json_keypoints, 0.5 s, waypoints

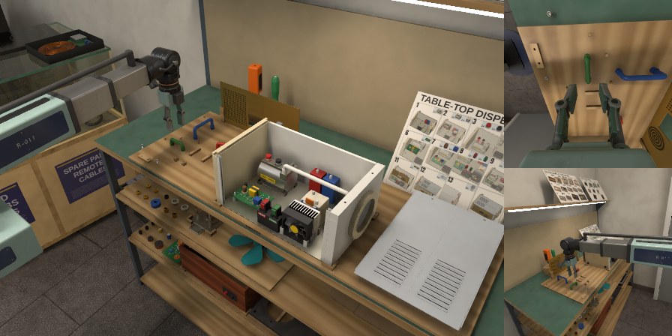R 732 62 113, 0 -1 -100, 100 0 0, 38. Base. Camera -32 -926 829, 61 52 -60, 63 -77 -2
{"arm": {"points": [732.0, 63.2, 233.5, 702.5, 62.4, 113.6, 760.7, 62.6, 113.4]}, "base": [0.0, 0.0, 0.000]}

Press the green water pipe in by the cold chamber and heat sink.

{"arm": {"points": [731.2, 70.9, 202.0, 701.9, 70.7, 82.1, 760.1, 70.9, 81.9]}, "base": [-0.1, 0.0, 0.000]}
